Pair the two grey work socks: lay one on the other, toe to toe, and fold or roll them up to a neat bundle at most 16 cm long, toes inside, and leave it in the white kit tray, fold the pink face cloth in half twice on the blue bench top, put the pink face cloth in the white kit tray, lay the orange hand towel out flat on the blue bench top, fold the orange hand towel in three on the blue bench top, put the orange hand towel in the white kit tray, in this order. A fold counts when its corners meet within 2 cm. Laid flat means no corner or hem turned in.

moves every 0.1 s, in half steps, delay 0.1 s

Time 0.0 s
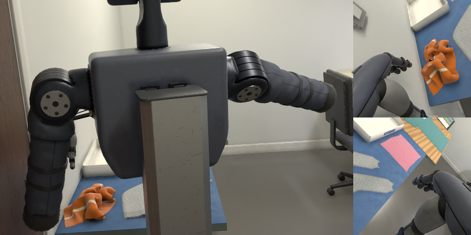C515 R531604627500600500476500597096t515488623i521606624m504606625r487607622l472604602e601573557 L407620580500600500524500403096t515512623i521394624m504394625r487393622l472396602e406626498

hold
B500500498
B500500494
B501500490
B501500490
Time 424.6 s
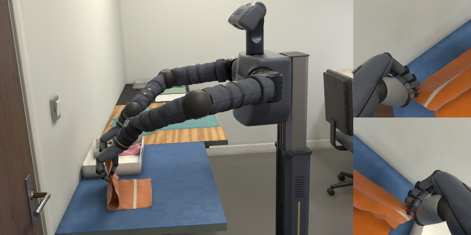C515 R421655678497600499401496486000t515543622i522556625m504555624r488552622l472554609e484588752 L427655623497600500600503503000t516458624i520445626m504447625r487452621l472450609e511578575

R540510503499500509500 L539510500499500509500
R554514504498500511500 L553514501500500512500e529510466
R560516500499500513500 L558518499499500513500e527512470
R562522501499500513500e507518520 L558526499498502515500e535526467
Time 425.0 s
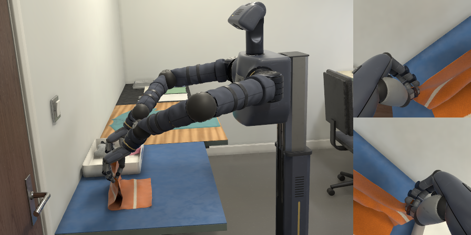C515 R430657678490599498402490486000t515543622i522556625m504555624r488552622l472554609e486590757 L436657623490599500599510503000t516458624i520445626m504447625r487452621l472450609e517581569

R562530504498502515500e509524517 L558532499500502516500e535538467
R562534504499502518500 L559536502500502516500
R562540504499502518500 L559540502500502516500
R556540503498502515500 L553540501500502516500
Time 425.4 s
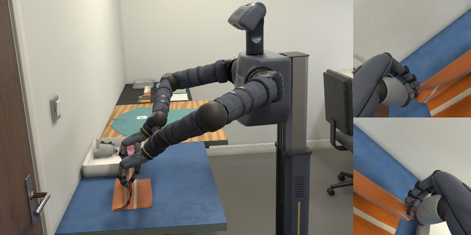C515 R444664678477597497404477487000t515543622i522556625m504555624r488552622l472554609e488598760 L448664624477597499597523501000t516458624i520445626m504447625r487452621l472450609e525590562

R547540502497502512500 L544540500501502514500
R541540501498502511500e508532491 L537538501500502512500
R536540502498502511500 L533538499498502511500
R530536501499502509500 L528536500499502509500e512526500
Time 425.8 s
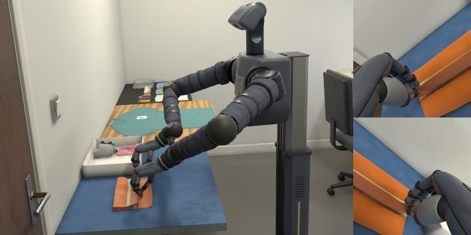C515 R453673679467594496406467489000t515543622i522556625m504555624r488552622l472554609e490606758 L457673624467594500594533500000t516458624i520445626m504447625r487452621l472450609e530599560

R522530501500502507500 L521530500500502507500
R511518502500500504500 L509516501501500505500
L503506499501500503500
hold
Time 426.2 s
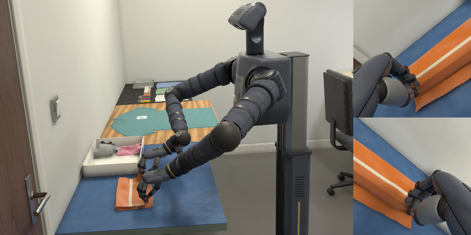C515 R457678679463593496408463490000t515543622i522556625m504555624r488552622l472554609e491610757 L461678624462593500593538499000t516458624i520445626m504447625r487452621l472450609e531602560

hold
hold
Rt501503499i499498499m500502501r500505501l499504501 Lt500493497i500505498m500499500r500495501l499495501
Rt500490501i499508500m500510501r500512501l500509501 Lt500508500i501493500m500489501r500489501l498488502
Rt500481502i499514501m500514501r500515500l500517500 Lt499518501i500487500m500484501r499478501l499481501
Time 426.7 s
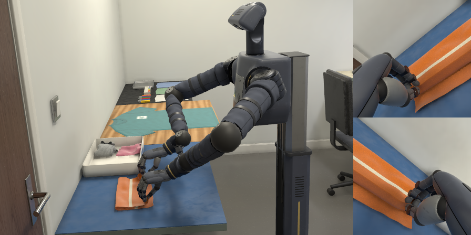C515 R457678679463593496408463490001t515542622i521557625m504558625r488557622l472558610e491610758 L460678624462593500593538499000t516459623i521444626m504444625r487448622l471445610e531602560

Rt500479502i500515501m500513501l500513500 Lt499521501i500485499m500483500r500482500
Rt500486501i500509500r500509499l501508499 Lt499514501i500488500m500490500r501489499l502488499
Rt500494500i500503500r500506500l500505499 Lm500496500r501495499l501493499
Rt500499500 Li500498500l501496499
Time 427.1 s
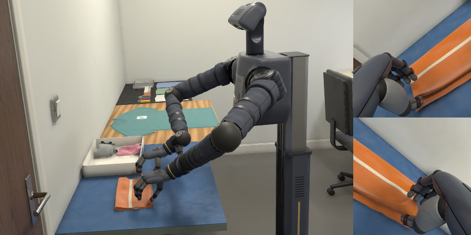C515 R457678679463593496408463490034t515522624i521571625m504571625r488570622l473571609e491610758 L460678624462593500593538499034t515478624i521429626m504428625r488430621l472428610e532602560

Rm500501500l500503500
hold
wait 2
R506494501500500496500t500492500i500508500m500508500r500508500l500508500 L506494501500500493500t500508500i500492500m500492500r500492500l500492500
R512484500502500489500 L511484502500500488500
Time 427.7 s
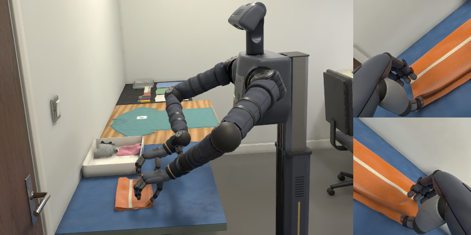C515 R457678679464593496408463490034t515522624i521571626m504572626r488572622l473574609e491609758 L461678624463593500593537499035t515478625i521429625m504428625r488428621l472426609e531601560

R510468499502500485500 L512468500500500484500m500494500
R507456500503500483500 L510456499499500481500
R507454500503500483500e489462507 L506454501498500483500l500499500
R504460500502500485500e490464506 L503460502499500486500
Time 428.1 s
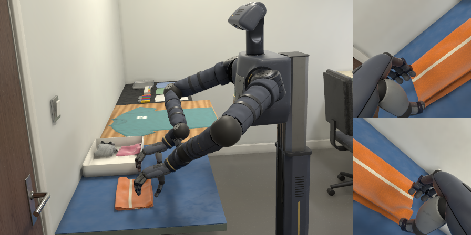C515 R460670679474597497404474489050t515515624i521579626m504579626r488580622l472582609e489603760 L463670624475597500597525499050t514486624i521421625m504421625r488421621l472419609e531593558

R500476500 L502476501
R500492500
hold
hold
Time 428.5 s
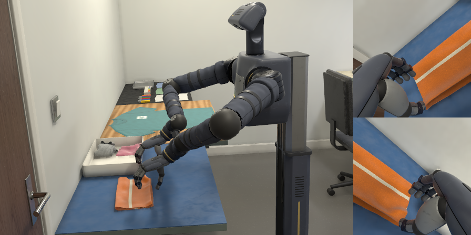C515 R460666679479598498403479489050t515514624i521579626m504579626r488580622l472582609e489601760 L464666624479598500598521499050t515486624i521421625m504421625r488421621l472418609e531591558

R494494503500494504500 L494498490500506504500
R487486506498488508500 L488494481501514510500
R482480510497484512500 L481492473504522514500
R477476512495478516500 L476492465504526516500e541490473
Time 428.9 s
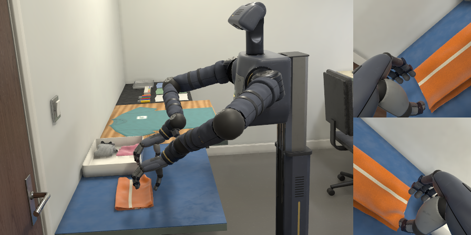C515 R457663680474596495405473482050t515514624i521579626m504579626r488580622l472582609e490599764 L461665621473596503596527490050t515486624i521421625m504421625r488421621l472418609e536590554

R474476517494474518500 L474494462504530516500e542494476
R474480520494474518500 L475496464506530517500e543504479
R475488523494474515500 L474498469509530517500
R477494524492472514500 L475502471508532514500
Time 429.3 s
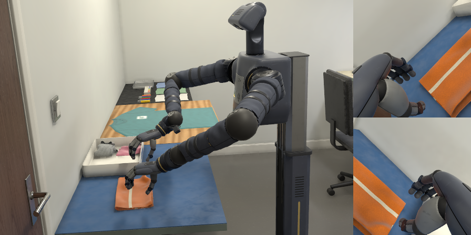C515 R451659684464592485415461465050t515514624i521579626m504579626r488580622l473582609e494595775 L455664613463592515587539470050t515486624i521421625m504421625r488421621l472418609e544591550

R479496525491474511500 L477504475506530513500
R481500524492476509500e528496544 L480506479507528511500
R480502523491474511500e528500539 L480508479508528510500
R479504525489472510500 L477510475508528510500
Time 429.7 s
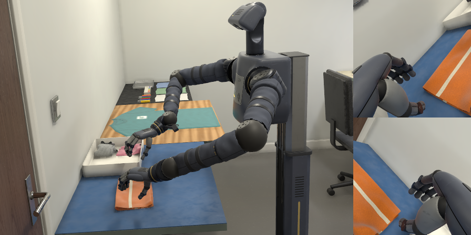C515 R446659688460587472427451452050t515514624i521579626m504579626r488580622l473582609e500594785 L450665609461588528574548454050t515486624i521421625m504421625r488421621l472418609e550603551

R478504526489470510500 L474508473509530512500
R478502526488470512500 L473506475511532513500
R481502524489474510500 L477506480509528512500
R486502520493482508500 L483504485507520509500e475530527
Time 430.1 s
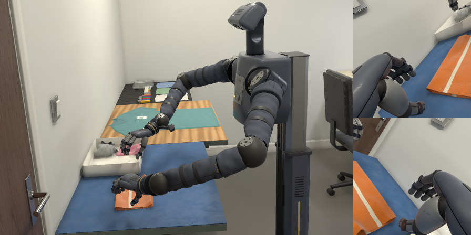C515 R442659693462582457443442442050t515514624i521579626m504579626r488580622l473582609e509602793 L445667604461582542558557442050t515486624i521421625m504421625r488421621l472418609e548615557

R491500511496486507500 L488502488506514506500
R493498500494484506500 L490502489504514505500
R490502508495486504500 L487500490503514506500
R486504515497488505500e552590479 L487502490504514505500
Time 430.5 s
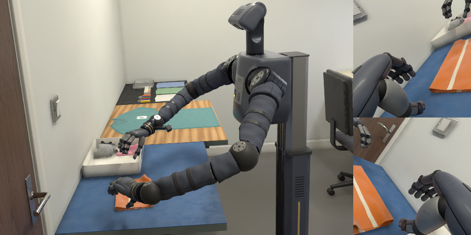C515 R440659695464579450452439437050t515514624i521579626m504579626r488580622l473582609e518616793 L442668601463579549548562438050t515486624i521421625m504421625r488421621l472418609e543619562

R484500519496488507500e553590469 L485504489504516505500
R493502517e537562476 L491502492502510504500
Re515524490
R500496500
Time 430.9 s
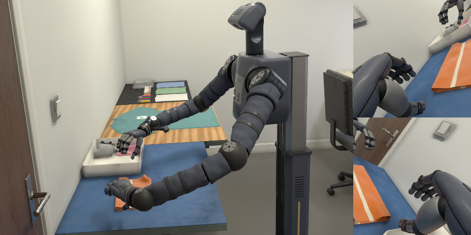C515 R438660698465577447457436436050t515514624i521579626m504579626r488580622l473582609e525629788 L440668600464577554542564436050t515486624i521421625m504421625r488421621l472418609e537620566

hold
hold
hold
R503500490504506498500 L506500506498494496500
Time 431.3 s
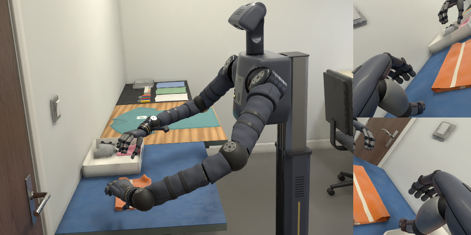C515 R438660698464577447457436436050t515514624i521579626m504579626r488580622l473582609e525629788 L440668600464577554542564436050t515486624i521421625m504421625r488421621l472418609e537620566

R511496481503512495500e462436526 L510496511496486495500
R516486472499508497500e447414527 L513496510496484495500
R514490480499508497500e442406517 L511496509498488496500
R506504501503514495500e450410510 L508498510498490496500
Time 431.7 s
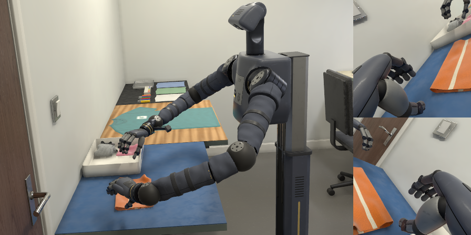C515 R441658693463578450451438439050t515514624i521579626m504579626r488580622l473582609e515612793 L443668602462579548551561439050t515486624i521421625m504421625r488421621l472418609e544618561

R506508506506514494500 L506496510496488495500
R508504498506512494500 L508496510496488495500
R513500489507514492500 L514494513496484495500
R519498479508522491500 L518494520493476491500
